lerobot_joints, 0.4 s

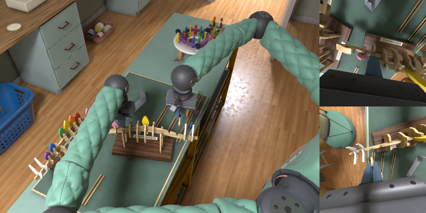R joints 96 22 -88 119 -84 91 -30, 568 96 209, 0 0 -100, 80 60 0, 5. L joints 93 55 -91 112 92 -91 6, 722 271 170, 0 0 -100, -77 -64 0, 0. Torso joints 563. Camera 77 653 1069, 50 -46 -73, -67 -74 0
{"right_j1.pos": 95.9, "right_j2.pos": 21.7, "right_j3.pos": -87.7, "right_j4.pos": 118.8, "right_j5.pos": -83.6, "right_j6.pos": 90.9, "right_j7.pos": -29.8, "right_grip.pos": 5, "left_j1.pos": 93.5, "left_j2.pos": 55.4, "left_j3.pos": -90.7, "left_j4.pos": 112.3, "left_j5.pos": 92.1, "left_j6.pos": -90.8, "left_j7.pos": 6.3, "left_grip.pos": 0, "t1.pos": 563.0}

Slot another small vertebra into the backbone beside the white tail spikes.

{"right_j1.pos": 96.3, "right_j2.pos": 17.8, "right_j3.pos": -88.4, "right_j4.pos": 118.4, "right_j5.pos": -83.6, "right_j6.pos": 90.1, "right_j7.pos": -28.7, "right_grip.pos": 0, "left_j1.pos": 93.6, "left_j2.pos": 55.3, "left_j3.pos": -90.6, "left_j4.pos": 112.3, "left_j5.pos": 92.2, "left_j6.pos": -91.0, "left_j7.pos": 6.4, "left_grip.pos": 0, "t1.pos": 560.9}
